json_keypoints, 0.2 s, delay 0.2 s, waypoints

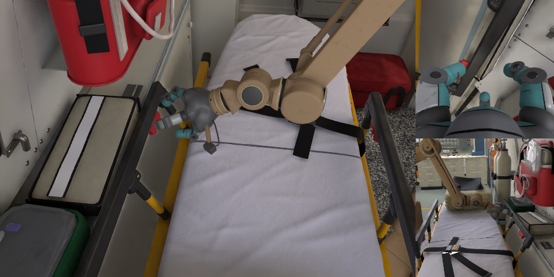R 620 482 112, 62 61 -50, 35 36 87, 71, tips 0 -46 120, 40 23 119, -40 23 119. Camera 27 825 708, 57 -43 -70, -61 -80 0
{"arm": {"points": [545.5, 409.7, 171.9, 603.7, 466.2, 72.5, 635.5, 498.8, 151.2], "thumb": [0.0, -46.3, 119.7], "index": [39.5, 22.8, 119.2], "middle": [-39.5, 22.8, 119.2]}}

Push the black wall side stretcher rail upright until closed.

{"arm": {"points": [548.0, 414.2, 169.1, 606.0, 471.2, 69.7, 637.8, 503.7, 148.8], "thumb": [0.0, -46.3, 119.1], "index": [39.7, 23.2, 119.2], "middle": [-39.7, 23.2, 119.2]}}
